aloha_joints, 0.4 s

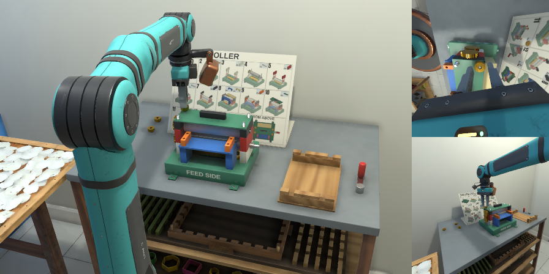R joints 11 -4 100 0 83 82, 609 -109 193, 0 0 -100, 100 -5 0, 32. Base. Camera -545 -185 737, 86 1 -50, -2 -100 -5
[0.197, -0.065, 1.749, 0.004, 1.455, 1.427, 0.29, 0.000, 0.000, 0.000]

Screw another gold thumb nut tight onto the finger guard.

[0.107, 0.005, 1.635, 0.002, 1.500, 1.078, 0.37, 0.000, 0.000, 0.000]
